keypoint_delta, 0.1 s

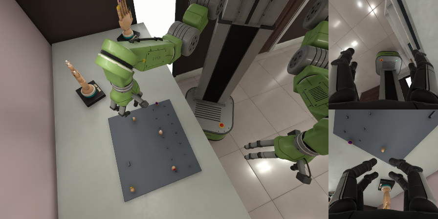R -143 489 289, -14 98 11, -58 1 -81, 26, tips 19 -21 147, 18 21 147, -18 21 146, -18 -20 146. L 360 537 107, 0 100 0, -97 0 24, 126, tips 18 74 147, 18 -74 147, -18 -74 147, -18 74 147. Base. Camera 638, -1 87 48, 100 1 0

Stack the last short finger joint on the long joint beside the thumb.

R545525477499499495504499502t500500500i500500500m500500500r500500500 L500500500500500500500500500 B500500500
